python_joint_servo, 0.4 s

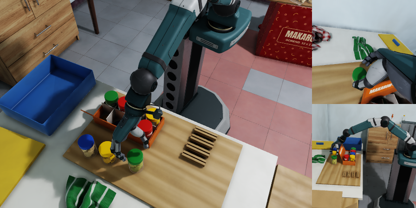R joints 86 50 68 29 40, 150 -722 910, 39 -2 -92, -45 -88 -17, 65, tips 15 7 124, 21 87 125, 4 87 126. Torso joints 578. Base. Camera 429 -975 1632, -37 49 -79, 79 61 0
arm.servo_j([1.493, 0.869, 1.195, 0.503, 0.703])
arm.gripper.move(0.065)
arm.move_thumb(0.015, 0.007, 0.124)
arm.move_index(0.021, 0.087, 0.125)
arm.move_middle(0.004, 0.087, 0.126)
torso.move(0.578)
base.move(0.000, 0.000, 0.000)

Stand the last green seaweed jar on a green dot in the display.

arm.servo_j([1.493, 0.874, 1.200, 0.492, 0.704])
